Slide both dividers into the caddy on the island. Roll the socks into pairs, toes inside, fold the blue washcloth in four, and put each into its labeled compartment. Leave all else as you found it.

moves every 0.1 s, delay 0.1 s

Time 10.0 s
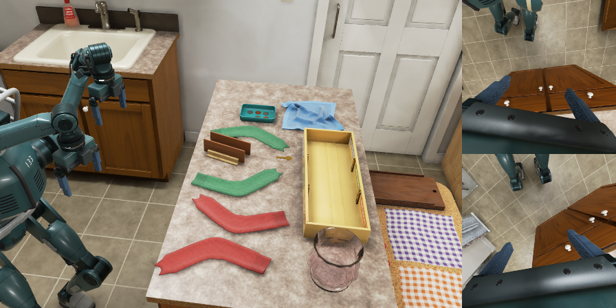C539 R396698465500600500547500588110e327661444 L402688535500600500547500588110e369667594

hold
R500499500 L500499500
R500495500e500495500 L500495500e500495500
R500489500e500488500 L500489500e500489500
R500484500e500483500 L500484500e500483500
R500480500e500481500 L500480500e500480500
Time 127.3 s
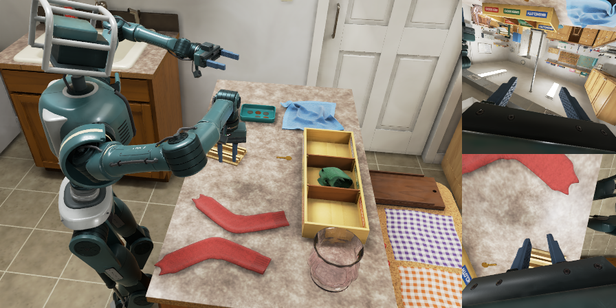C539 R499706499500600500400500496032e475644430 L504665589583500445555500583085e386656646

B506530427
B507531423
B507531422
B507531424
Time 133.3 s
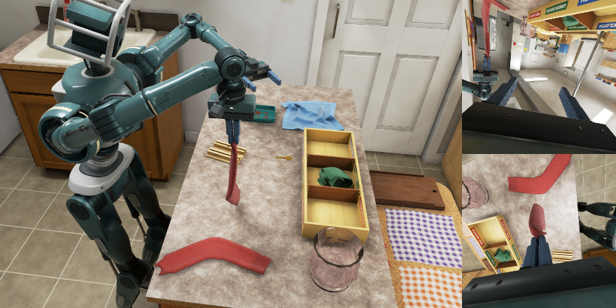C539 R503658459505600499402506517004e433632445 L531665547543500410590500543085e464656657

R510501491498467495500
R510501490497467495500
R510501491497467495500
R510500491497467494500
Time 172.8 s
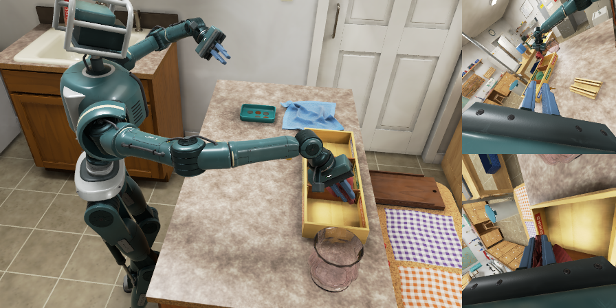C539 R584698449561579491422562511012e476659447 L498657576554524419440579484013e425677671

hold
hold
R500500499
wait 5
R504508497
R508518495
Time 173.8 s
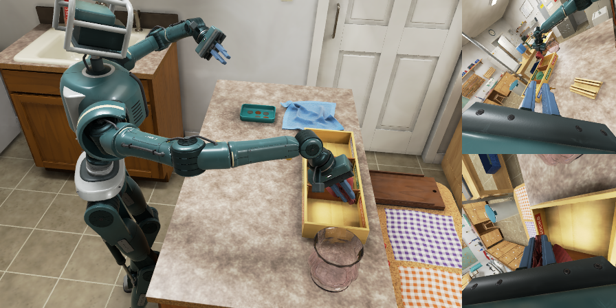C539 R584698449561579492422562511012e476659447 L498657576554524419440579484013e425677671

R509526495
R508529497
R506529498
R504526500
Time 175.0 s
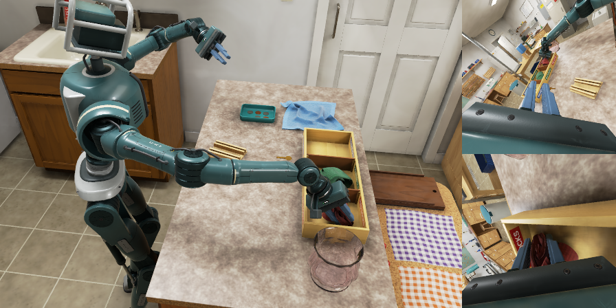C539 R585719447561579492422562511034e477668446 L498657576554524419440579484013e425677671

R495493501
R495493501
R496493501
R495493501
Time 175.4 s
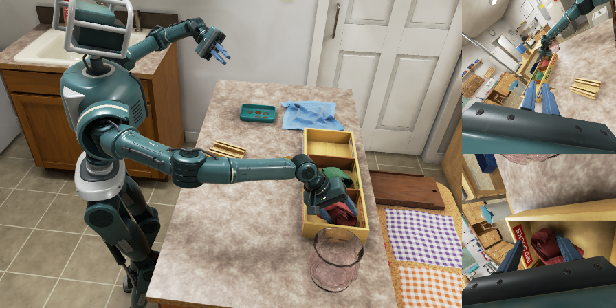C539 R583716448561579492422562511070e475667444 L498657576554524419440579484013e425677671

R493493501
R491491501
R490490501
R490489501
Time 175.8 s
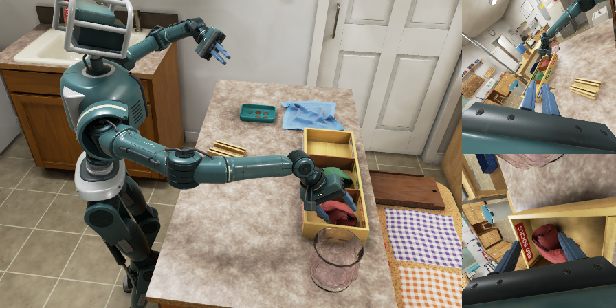C539 R580713448561579492422562511074e473665441 L498657576554524419440579484013e425677671

R490486501e493491493
R490483501
R490480501
R491480501
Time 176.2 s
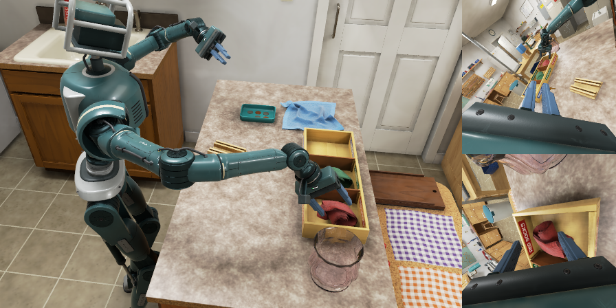C539 R576707449561578492422562511074e469662437 L498657576554524419440579484013e425677671

R495486501
hold
hold
hold
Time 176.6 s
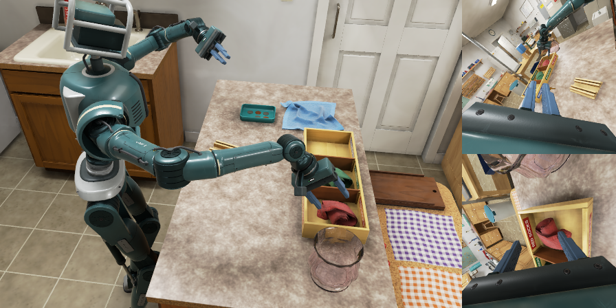C539 R573701449561579492422562511074e467660436 L498657576554524419440579484013e425677671

hold
hold
R499501507496494501466 L509504502503500498527
R498501515490487502500 L521509504507499496500
R497501523485481502500 L536518507513499494500
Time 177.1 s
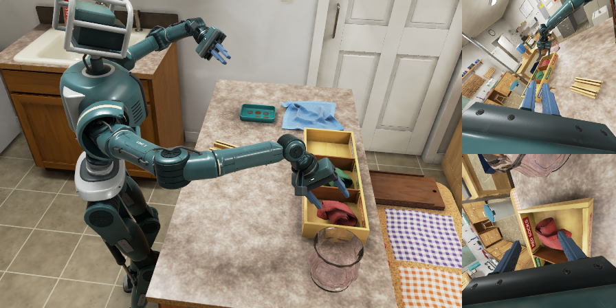C539 R573701450561579492422562507072e467660436 L499657576554525420441580485013e426677671

R497500527483477502500 L547526510519499492500
R496500529481475503500 L553533513523500491500
R496501530481474503500 L554537515526501491500
R496501530481474503500e506492509 L552540517529502492500e526493481
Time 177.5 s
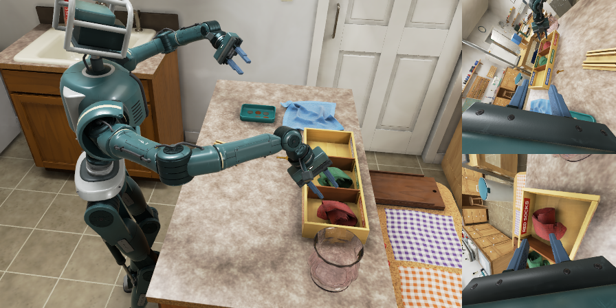C539 R572701461561579492424555467040e469658438 L517667580558538428451587506040e435678665

R496501529481475503500e506492510 L549540519531503492500
R496500529481475503500e507493511 L544540523532504493500
R496501530481474503500e507493512 L541539526533505495500
R497500530481474502500 L537535529534506496500
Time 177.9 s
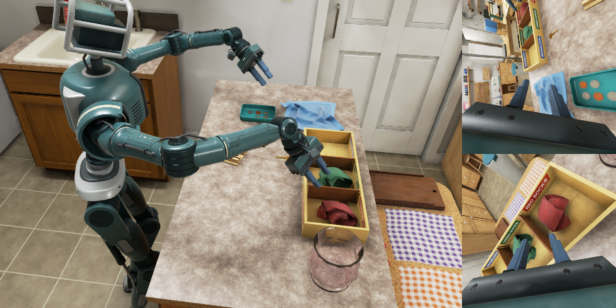C539 R570702474560580493442537427040e471655442 L538684588560559446462580546040e445675656

R496501529481474502500 L533531532535507497500
R496501529481475503500 L529525537536508498500
R496501529481475503500 L526520540537509499500
R496501530481474503500 L522512541535509500500
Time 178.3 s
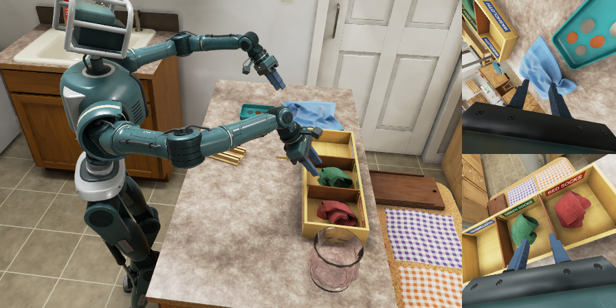C539 R569702485560580493470514406040e475653448 L551697599559575470471554579040e454671645

R496501530482474503500 L517505538531507502500
R496500530482474502500 L511499530524505502500
R496500530482474502500 L506499521517504501500
R496501529481474502500e507492519 L503505511509502501500e501496495
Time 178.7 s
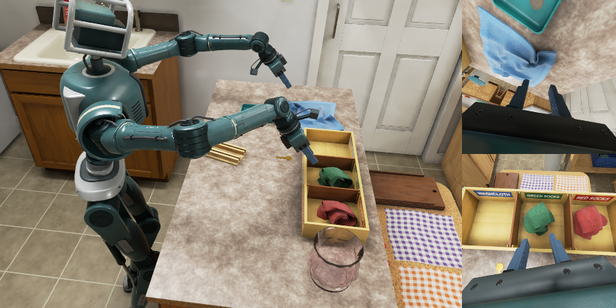C539 R567702499559580493513482402040e478651455 L561702616556583503484508598040e459667636

R497501529481474503500 L501514504
R497500530482474503500 L501517500
R496501530482474502500 L500517500
R496501529482474502500 L500510500
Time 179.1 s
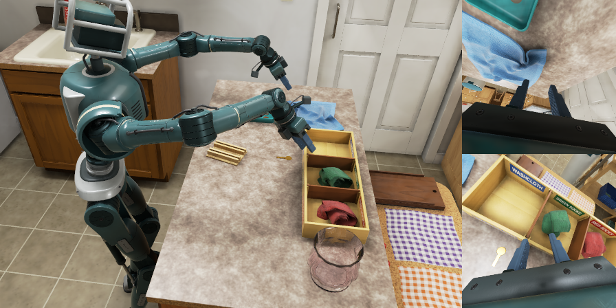C539 R566702512558581494549459423040e481648463 L561706619555583508485500599040e459667635

R496501529481474502500
R496500529481474502500
R496500529482474503500
R496500529482474503500
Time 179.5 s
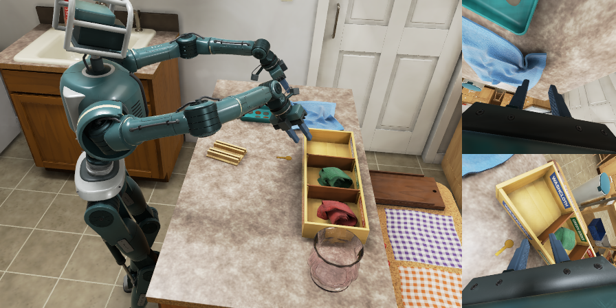C539 R564703525558581493573444461040e484647472 L561708619555583508485500599040e459669635

R496501530482473502500
R496501530482473502500
R497500530482474502500
R496500530482474502500
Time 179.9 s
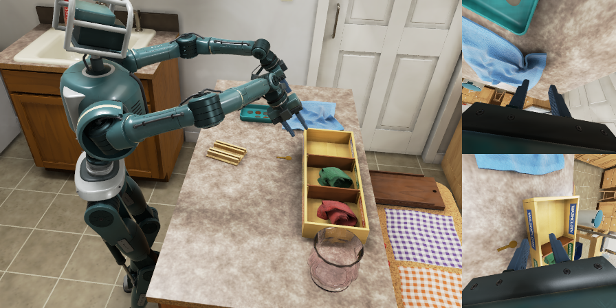C539 R563703537557582494582443508040e486647482 L561708619555583508485500599040e459669635

R496501529482473502500e500499526
R496501529482473502500
R497500529482473501500
R496500530482473502500
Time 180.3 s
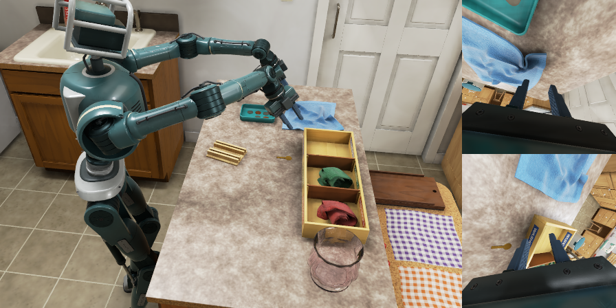C539 R561703550557582495571454553040e486647494 L561709619555583508485500599040e459669635

R496500530482474502500
R496501530482474502500
R496501529482473502500
R496500529482473502500
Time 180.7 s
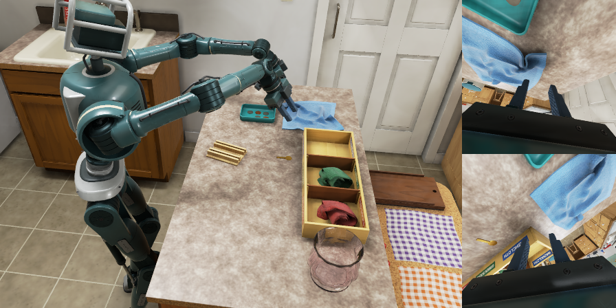C539 R560703563556583495545475586040e485650506 L561708619555583508485500599040e459669635

R497502528483475501500
R498510520488482501500
R499517510494490501500
R500513503
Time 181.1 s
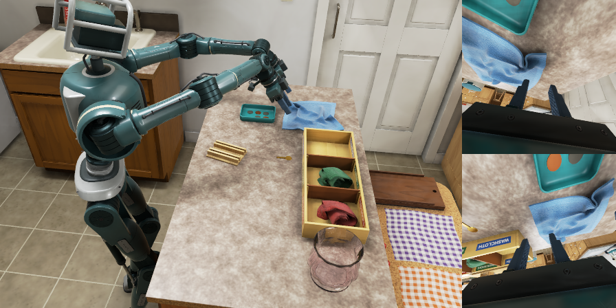C539 R558705574556583495513498599040e483654517 L561708619555583508485500599040e459669635

hold
hold
hold
R500511500 L498512498500497500494
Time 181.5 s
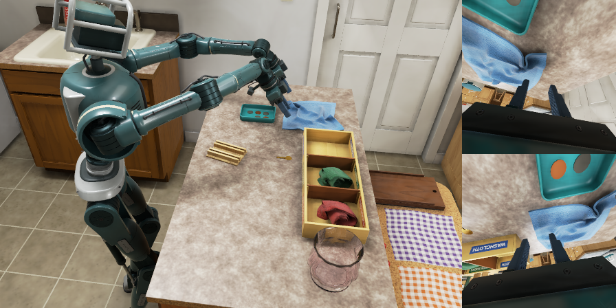C539 R558709575555583495509500600040e483656518 L561708619555583508485500599040e459669635

R500524502 L496524496500493500500
R499532502 L496533495500493500500
R499531502 L498532496500494499500
R500525500 L498527498
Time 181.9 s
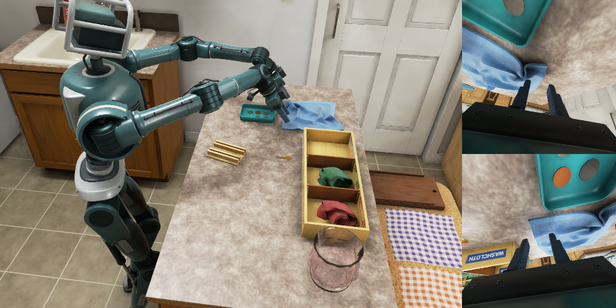C539 R558717576555583495509500600040e484660518 L560717618554583512478500598034e459673636

R500517501 L499518499e499505501
R500508500 L500509500
R500502500 L500503500
L500501500
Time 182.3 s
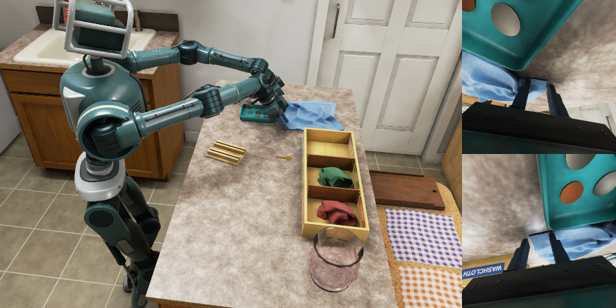C539 R558724576556583495510499600040e485664519 L560725617555583514475500597034e460676636

R500502500499500500460 L500501501500500501466
hold
hold
hold
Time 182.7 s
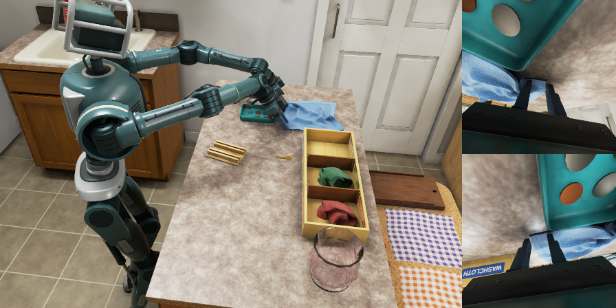C539 R558724576556583495509500600029e484664519 L559725617554583514475500597025e460676635

hold
hold
hold
hold
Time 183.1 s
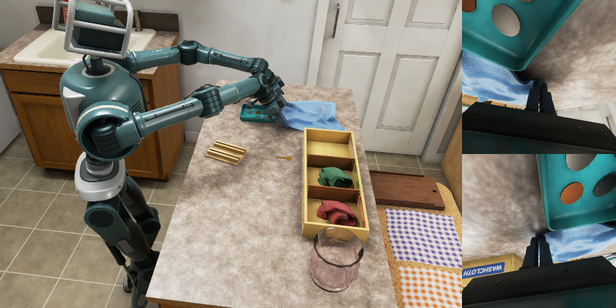C539 R558724576556583495510500600005e484664519 L559725617554583514475500597004e460676635

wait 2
R500491500 L501489500
R500481500 L501478500
R500473500500500500500 L500469499
R500470500 L499466499500501499500
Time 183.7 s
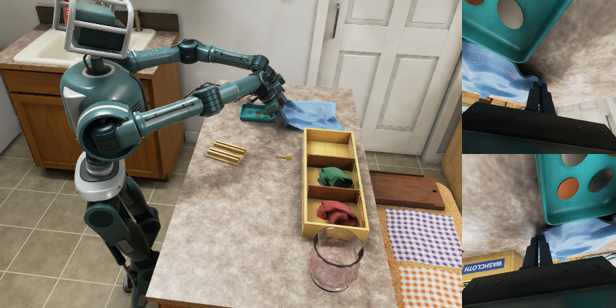C539 R558721576556583495509500600005e484662519 L560721617554583514475500597004e460674635

R500465500500500498500 L500460500500504497500
R500461499500499496500 L500456501500506496500
R500457499499499495500 L500450501501508495500e493478508
R500454499499499495500 L500446500501509493500e492477509
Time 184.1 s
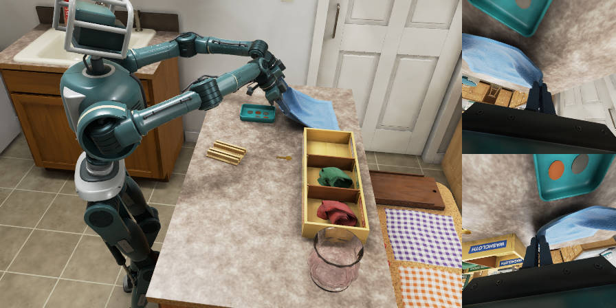C539 R558706576558581495509500600005e483654517 L560704618557581511480501598004e458667637

R500452500499499494500 L500445500501510493500e491479508
R500451500499499494500 L499446500501510493500
R499451500499498494500 L495446499500509494500
R496452498500497495500 L489450495500506495500
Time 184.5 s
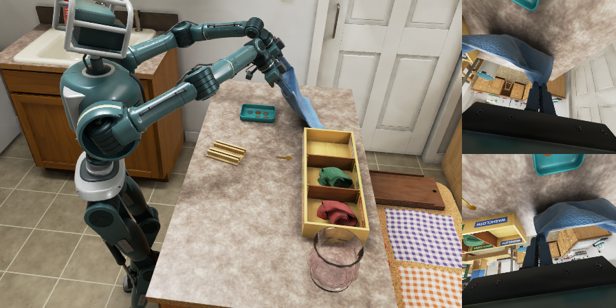C539 R558686576565576495507500600005e480645516 L560681618566575504494501600004e455658641

R490459495499494497500 L474465489499500499500
R483469491498491500500 L460482483498493504500e484485514
R475481487497489504500e495477467 L452494480497489507500e485485513
R469490484497487507500e496480462 L450501479496487508500e488487509
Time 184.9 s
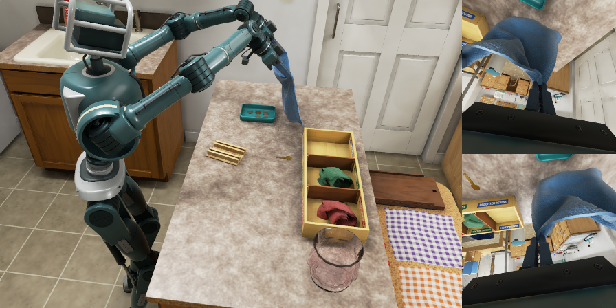C539 R554668574568573500498502600005e477635510 L549665613568573502495502600004e450651645

R467497483497486508500 L449503480496487509500
R466501483497486509500 L448503480496486509500
R466502483497486510500 L448502479496486509500
R466501483497485510500 L448502479497486510500e496488497
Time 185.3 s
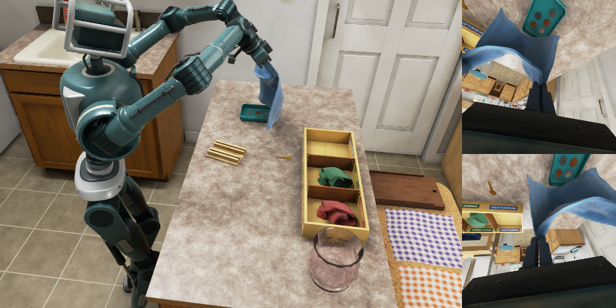C539 R540665567559580510478504598005e476629494 L527665605558581510476505597004e445647648

R466501483496485509500 L448502478497486510500e496486495
R465500483496486509500 L448501478496486509500e494481494
R465500483497486510500 L448500478496486509500e488472492
R466499483497486510500 L448500478497486509500e485468490
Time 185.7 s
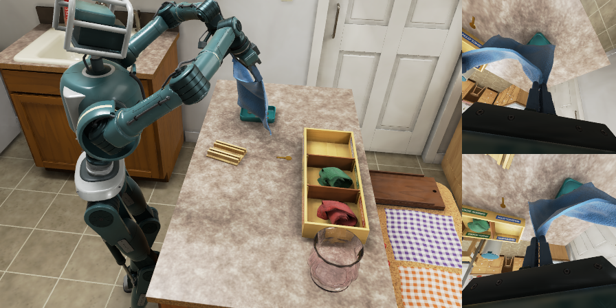C539 R525665560546587517457505590004e475628481 L505665596545588517457505590004e443641647

R466499482497486509500 L448500478497486509500e483469488
R468499483497487508500 L449500479496486509500e483471488
R474499487497489507500 L457500483497488508500e484475489
R480499491498492506500 L469500487498491506500e490483491
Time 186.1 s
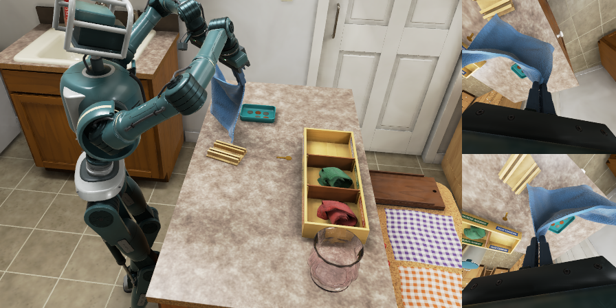C539 R510665552530593521440502580004e473629471 L483665587530593520440502580004e436627643

R490500495498495504500 L484500493498495504500
R497500498499498501500
L500501500
hold
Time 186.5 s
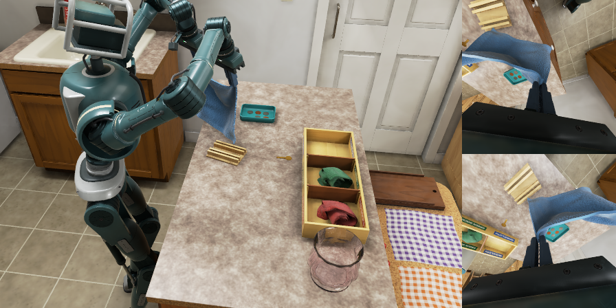C539 R505665550523595521433500574004e473630468 L475665584523595521433500574004e433623641

hold
hold
hold
hold
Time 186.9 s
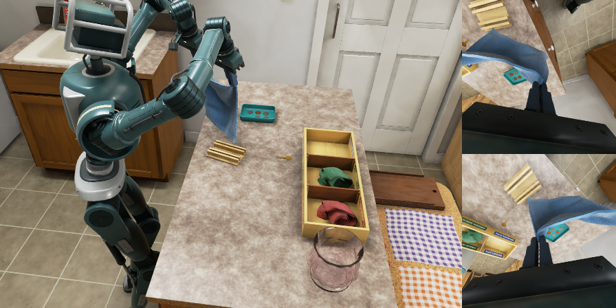C539 R505665550524595521433500575004e473630468 L475665584523595521433500574004e433623641

B500500496
B500499488
B500498478
B500497467
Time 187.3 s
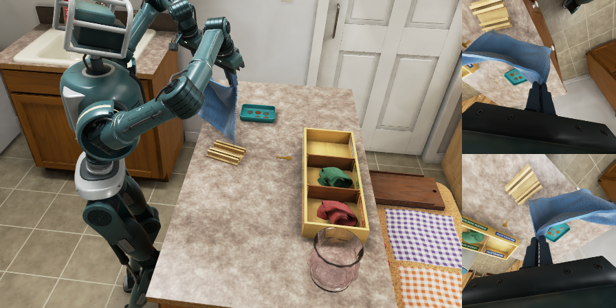C539 R505665549524595520434501575004e472630467 L475665583523595520434500575004e434623640

B501497457
B501496448
B501495440
B500495433
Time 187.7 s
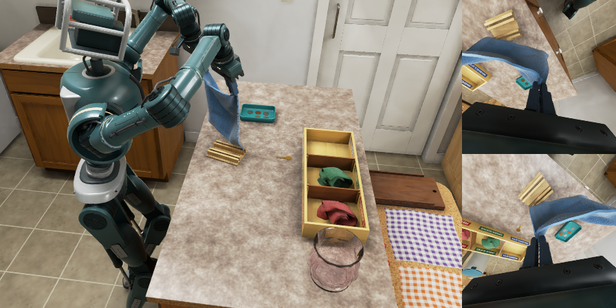C539 R505665532526595517444501583004e462630456 L480665570526595517444500583004e446623632

B500494427
B500494423
R500500500 B501494421
B501494420
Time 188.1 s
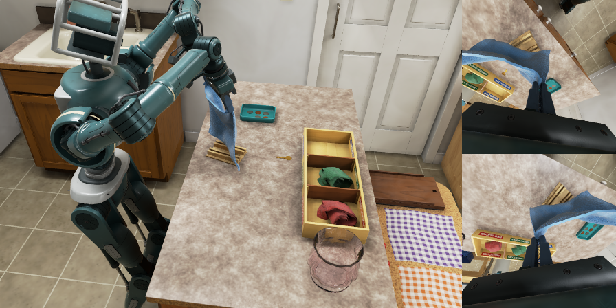C539 R501665505529595511463500593004e442630440 L484665548529595512463500593004e465623616

B501494420
B500494422
B500494425
B500494430
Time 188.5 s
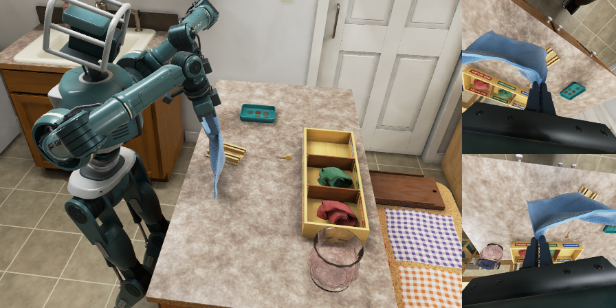C539 R489665477531595504486500599004e417630428 L483665523531595504486500599004e480623593

B501495436
B501496443
B500496451
B500497461
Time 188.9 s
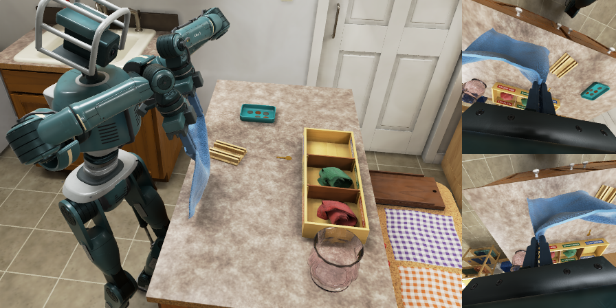C539 R475665457531595498505500600004e395630422 L478665503531595498505500600003e489623572

B500498471
B500499481
hold
hold
